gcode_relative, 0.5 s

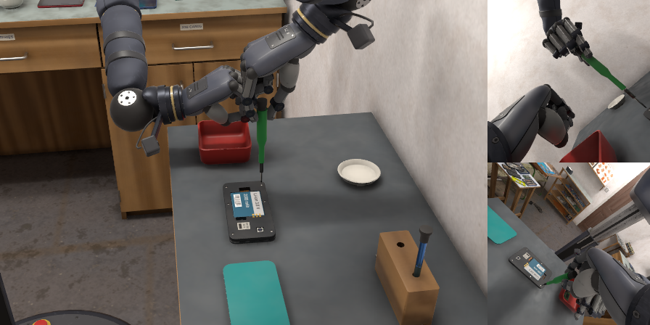R 480 -35 1022, -10 9 -99, -95 -32 6, 0, tips 15 38 124, 17 62 125, 7 45 62, -10 43 56, -22 42 51. L 475 78 961, 84 22 -49, -51 4 -86, 0, tips 21 -44 81, 17 -48 124, 6 -44 74, -10 -40 66, -23 -38 60. Base. Camera 509 -868 1489, -6 83 -56, 100 7 -1

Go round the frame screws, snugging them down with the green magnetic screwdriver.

T1 G91 G1 X0.2 Y-0.9 Z-2.7 A0.0 B0.0 C0.0 S0.0
